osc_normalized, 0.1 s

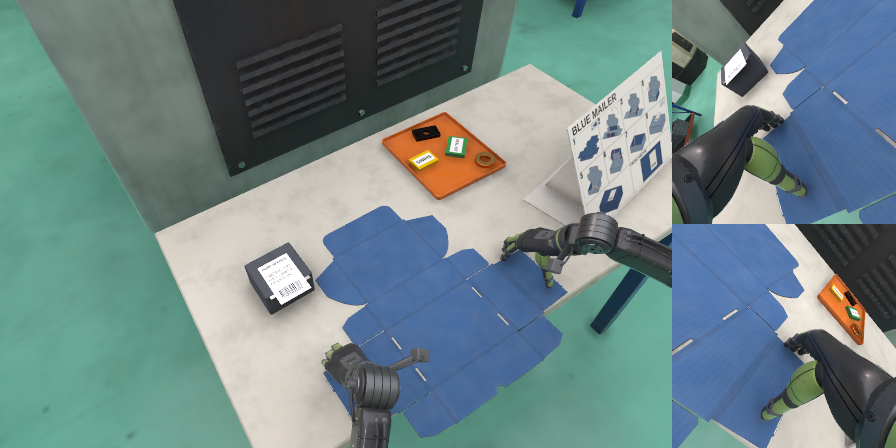R 519 -257 19, -7 -1 -100, 98 17 -7, 96, tips 15 -12 123, 21 105 124, 4 107 125, -13 107 122, -28 104 102. L 516 216 16, -3 0 -100, -100 6 3, 96, tips 15 13 123, 21 -105 124, 4 -106 125, -13 -107 121, -28 -104 102. Base. Camera 175 406 989, 57 -29 -77, -52 -85 -6

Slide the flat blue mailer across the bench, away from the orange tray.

[-0.062, 0.008, 0.001, 0.000, 0.000, 0.000, -1.00, 0.000, 0.000, 0.000, 0.000, 0.000, 0.000, 0.000, 0.000, 0.000, 0.000, 0.000, 0.000, 0.000, 0.000, 0.000, -0.046, 0.007, 0.000, 0.000, 0.000, 0.000, -1.00, 0.000, 0.000, 0.000, 0.000, 0.000, 0.000, 0.000, 0.000, 0.000, 0.000, 0.000, 0.000, 0.000, 0.000, 0.000, 0.000, 0.000, 0.000]
